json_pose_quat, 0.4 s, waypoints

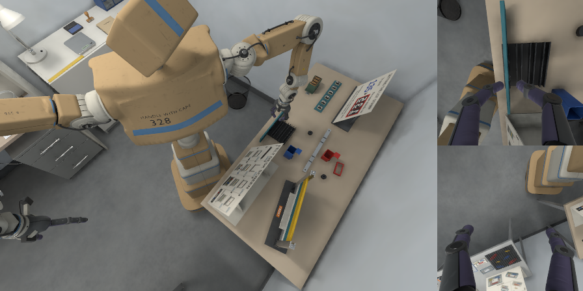R 316 -488 447, 0 0 -100, 0 100 0, 126, tips 0 -74 146, 0 74 147. L 52 524 121, 0 -1 -100, 87 50 0, 22, tips 0 19 146, 0 -19 146. Base. Camera 543 27 1149, -40 10 -91, 36 93 -5
{"right": {"position": [0.316, -0.488, 0.447], "rotation": [0.001, 0.000, -1.000, 0.000], "gripper": 0.126, "thumb": [0.000, -0.074, 0.146], "index": [0.000, 0.074, 0.147]}, "left": {"position": [0.052, 0.524, 0.121], "rotation": [0.001, 0.501, 0.865, -0.003], "gripper": 0.022, "thumb": [0.000, 0.019, 0.146], "index": [0.000, -0.019, 0.146]}, "base": [0.000, 0.000, 0.000]}

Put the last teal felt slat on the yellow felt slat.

{"left": {"position": [0.041, 0.526, 0.113], "rotation": [0.002, 0.504, 0.864, 0.000]}}
